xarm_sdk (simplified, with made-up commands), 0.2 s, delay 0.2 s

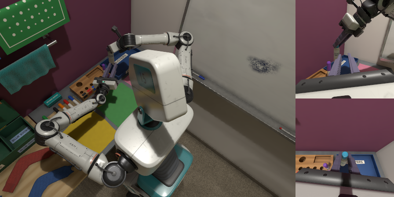R 596 -287 955, 70 -10 -71, -14 -99 0, 23. L 499 -206 933, 47 -88 -5, -86 -47 21, 26. Base. Camera -84 300 1799, 27 -46 -85, -78 -62 8
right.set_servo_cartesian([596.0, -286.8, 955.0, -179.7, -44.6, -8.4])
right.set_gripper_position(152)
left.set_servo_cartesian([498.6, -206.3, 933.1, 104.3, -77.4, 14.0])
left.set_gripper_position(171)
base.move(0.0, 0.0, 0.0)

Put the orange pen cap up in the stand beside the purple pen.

right.set_servo_cartesian([595.9, -286.8, 955.4, -179.7, -44.7, -8.4])
right.set_gripper_position(0)
left.set_servo_cartesian([464.7, -197.1, 913.2, 124.6, -62.2, -17.7])
base.move(-0.2, 0.0, 0.0)
